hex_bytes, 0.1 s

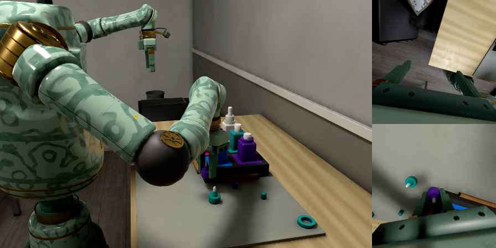R 49 387 730, 0 100 0, -67 0 74, 29. L -158 196 1327, 1 100 0, 24 0 -97, 110. Base. Camera 449, -1 33 94, 100 2 0

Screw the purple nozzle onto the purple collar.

7877F37078037FE753DFF800800800800800800000800800800
